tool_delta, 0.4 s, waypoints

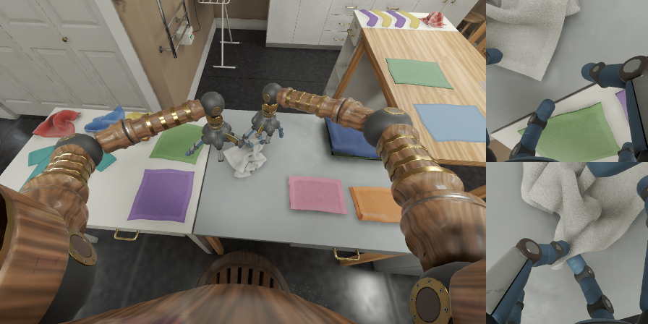R 95 818 635, -8 100 -5, -35 2 94, 2, tips 0 -9 178, 115 0 177, 0 12 178, -115 0 177. L -105 763 527, -1 100 -1, 16 -1 -99, 58, tips 0 39 179, 146 0 158, 0 -39 179, -144 0 160. Base. Head 5 58. Camera 1672, 0 85 52, 100 0 0

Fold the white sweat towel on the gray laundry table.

R499499493501511525498t500530477i501500499m500456464r500500500 L523480515501501497501t500500500i500500500m500500500r497500497 B500500500 E500500
